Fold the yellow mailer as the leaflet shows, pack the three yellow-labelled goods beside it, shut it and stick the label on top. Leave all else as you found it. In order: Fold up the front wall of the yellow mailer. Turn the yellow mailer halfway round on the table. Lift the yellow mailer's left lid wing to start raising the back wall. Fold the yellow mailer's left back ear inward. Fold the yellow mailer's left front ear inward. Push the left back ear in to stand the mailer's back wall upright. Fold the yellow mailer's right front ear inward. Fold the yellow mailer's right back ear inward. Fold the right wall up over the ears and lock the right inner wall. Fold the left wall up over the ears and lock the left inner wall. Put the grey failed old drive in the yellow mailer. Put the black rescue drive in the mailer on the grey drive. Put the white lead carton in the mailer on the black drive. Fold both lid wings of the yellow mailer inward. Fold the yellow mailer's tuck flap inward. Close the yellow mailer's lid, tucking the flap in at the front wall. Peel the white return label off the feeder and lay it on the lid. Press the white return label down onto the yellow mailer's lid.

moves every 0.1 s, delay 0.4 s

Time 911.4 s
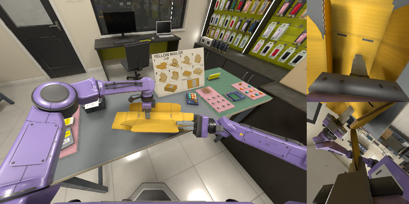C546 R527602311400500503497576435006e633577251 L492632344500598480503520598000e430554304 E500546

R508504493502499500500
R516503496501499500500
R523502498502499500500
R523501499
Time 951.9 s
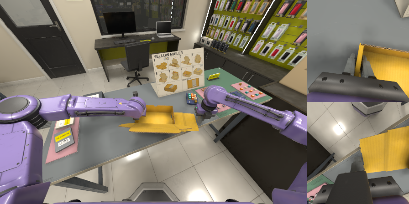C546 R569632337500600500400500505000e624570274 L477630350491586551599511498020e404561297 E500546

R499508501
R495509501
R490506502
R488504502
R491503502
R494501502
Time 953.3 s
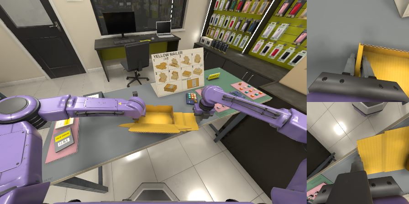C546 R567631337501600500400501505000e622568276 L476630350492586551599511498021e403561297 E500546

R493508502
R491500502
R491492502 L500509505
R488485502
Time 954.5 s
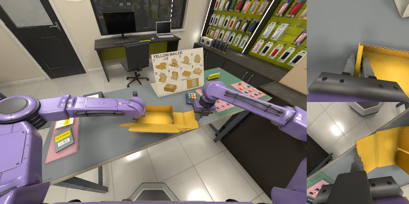C546 R563625338495600500400495505000e622567276 L476630350492586551599511498021e403562298 E500546

hold
R495503502500500504500 L499509504503499500500
hold
R500502502 L500509504
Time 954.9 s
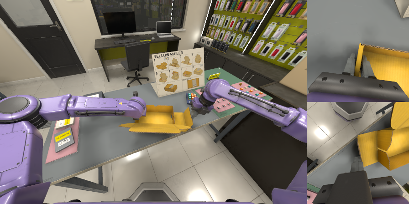C546 R553622338471596501404471505000e624569274 L477630350491586551599511499020e404561298 E500546

L499509504
R501506502500500501500
R502515502500500504500e503510496
R505524502500500500500
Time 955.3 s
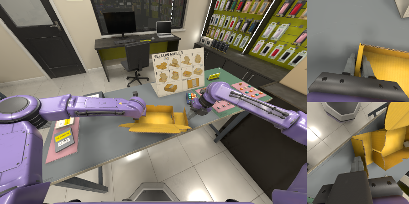C546 R550623338463593501407463505000e625571273 L477630350492586551599511499020e404561297 E500546

R508528501499500488500
R506526501499500475500
R501520502498500466500
R496512503499500469500
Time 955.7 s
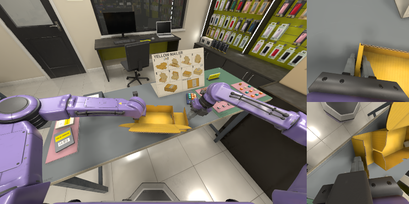C546 R550624338461592501408461505000e625572273 L477630350492586551599510499020e404561297 E500546

R490506504500500481500
R488502503500500493500e486497515
R490497503
R492492503500500502500
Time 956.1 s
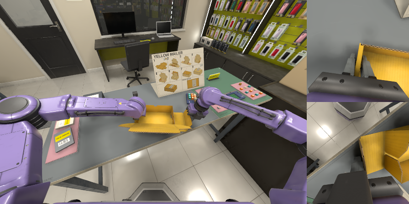C546 R553633337483599500402483505000e621571279 L476630350492586551599510499021e404561297 E500546

R491488503500501505500
R490486503500501510500
R487484503501501516500
R483483503501501521500
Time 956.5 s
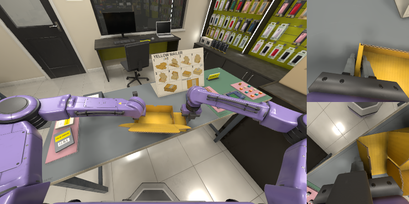C546 R550633338501600500400501505000e614568286 L476630350492586550599511499021e403561297 E500546

R479484503501501524500
R475486503501500525500
R471488503501500526500
R472488504501500525500
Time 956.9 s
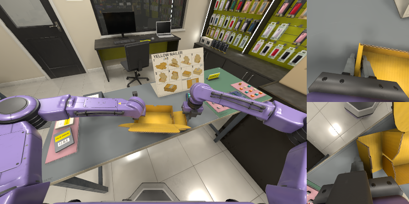C546 R549628338492600500400492505000e616567284 L476630350492586551599510499021e403561297 E500546

R477482503501501523500 L499509504
R484483502501501521530e508512489
R492487502500501520500 L500509504
R496495502500500518540
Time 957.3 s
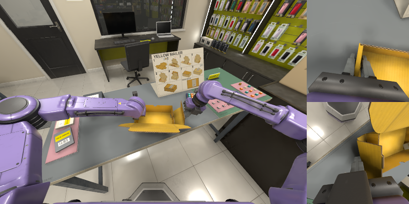C546 R542622338464593501407464504000e621570278 L476630350492586551599510499021e404561297 E500546

R495499503500500514525
R485503503
R471502503500500500500
R468502504499500489500
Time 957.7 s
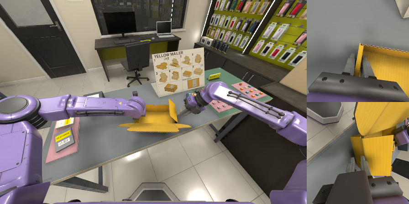C546 R536616338440580502420440505030e625574274 L477630350492586550599510499021e404561297 E500546

R477504504499500477500
R489508507501501466500
R496511511506504461500e464469535
R500512515514506462500
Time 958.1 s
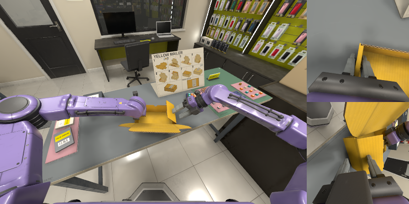C546 R533616338431572502428431505055e624576275 L476630350491586550599511499021e404561298 E500546

R502514519523507466500
R506517521531506472500
R509522522535504479500e487495509
R510522517530502485481
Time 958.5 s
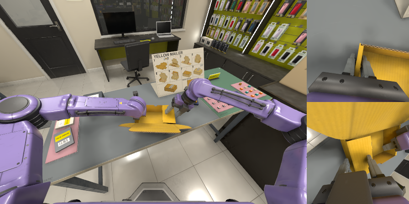C546 R525617340460592505408460505055e613567287 L477630350491586550599511499021e404561298 E500546

R511519510518500488500
R509511505507500489471
R507504503501500490500
R504502502499500492500
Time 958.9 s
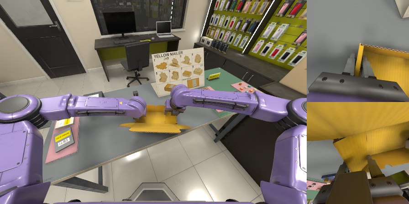C546 R527623346497592539400495505055e605559293 L477630350491586550599511499021e405561298 E500546

hold
hold
hold
R502501502499501499490
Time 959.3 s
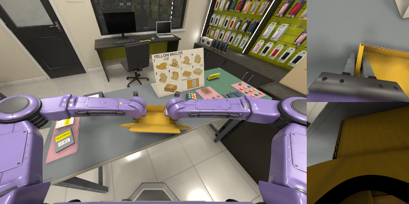C546 R529627348509584553400507505026e602560295 L477630350491586550599511499020e404561298 E500546

R502501502499501499490
R502500502499500499490
R501501502499500498490
R501501502499501498491
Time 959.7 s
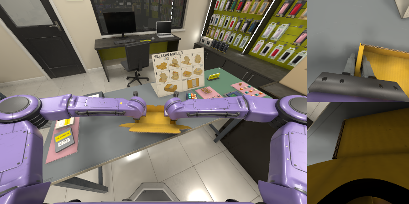C546 R530627348511584553401510505026e601559296 L477630350491586550599511499020e405561298 E500546

R501504502499501497492
R501510502499501497492
R501516502499501497493
R501517502
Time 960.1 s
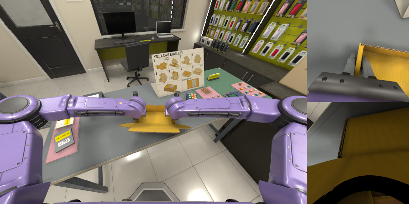C546 R530626348510584553400509504016e602559295 L476630350491586550599511499021e404561298 E500546

R501518502e494508506
R502520502e493508506
R502522502499502495510
R502523502499502495507
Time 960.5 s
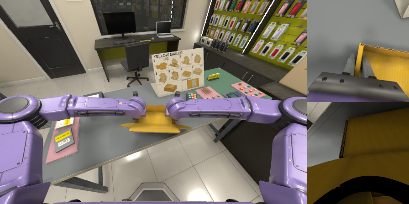C546 R530627349508584553400507504014e602560295 L476630350491586550599511499021e404561298 E500546

R502516504
hold
hold
hold
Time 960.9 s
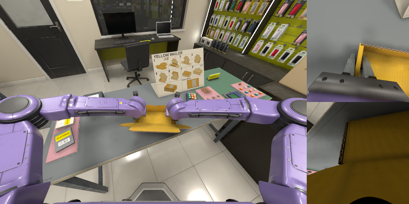C546 R530629348509585552400509504024e602561296 L477630351491586550599511499021e404561298 E500546

hold
hold
R503514505504502497496
hold
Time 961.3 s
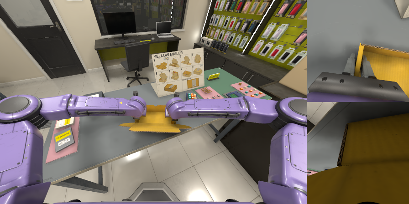C546 R530629348510586550400509503022e602561296 L477629351491586550599511499020e405561298 E500546

R504514505504502497496
hold
R504514505504502497496
hold
R503513505504501497506
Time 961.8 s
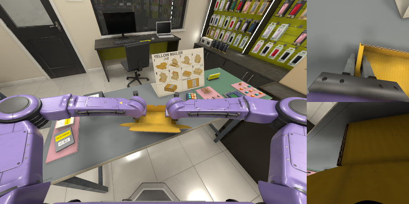C546 R530629348509586550400509503020e602561296 L477629351491586550599511499020e405561298 E500546

hold
R503513505504500497506
hold
hold
